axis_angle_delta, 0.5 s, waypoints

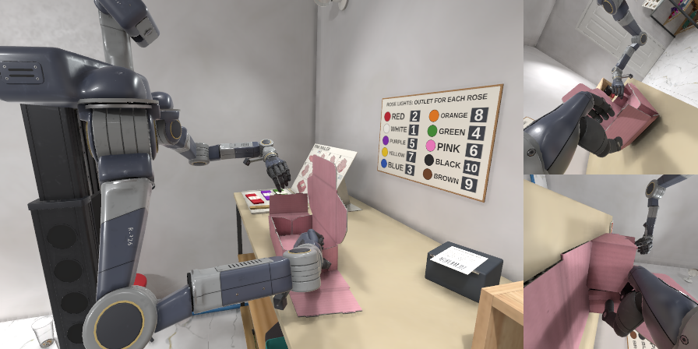R 514 -128 43, 80 34 -50, -26 94 22, 0, tips 18 35 107, 20 50 107, 6 46 62, -10 43 56, -22 42 51. L 484 211 154, 21 -49 -84, 22 87 -45, 42, tips 15 -18 124, 21 -75 126, 4 -75 125, -12 -76 122, -27 -79 109. Base. Camera 229 -733 414, 19 96 -21, 98 -20 -2

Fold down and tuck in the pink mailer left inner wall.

right position: 0.0 0.2 -0.8; rotation: -0.22 -0.92 0.32 1.2; thumb: 0.1 1.7 -1.0; index: 0.3 -1.4 -1.0; middle: 0.0 0.0 0.1; ring: 0.0 -0.1 0.0; little: 0.0 0.0 0.0
left position: 1.9 1.7 -6.8; rotation: -0.92 -0.11 -0.39 4.9; gripper: 3.9; thumb: 0.0 -0.2 0.0; index: 0.0 0.0 0.0; middle: 0.1 0.1 0.0; ring: 0.0 0.1 0.0; little: 0.0 0.2 0.0
base: 0.0 0.0 0.0
